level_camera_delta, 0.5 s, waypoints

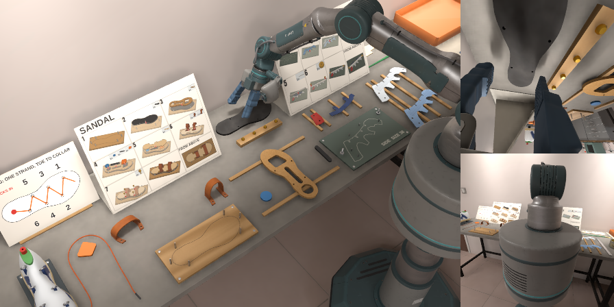R 54 1291 1334, -32 88 -36, 60 -11 -79, 73. Base. Camera 1354, 0 75 66, 100 0 0

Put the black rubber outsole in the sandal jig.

R491541495501500501500
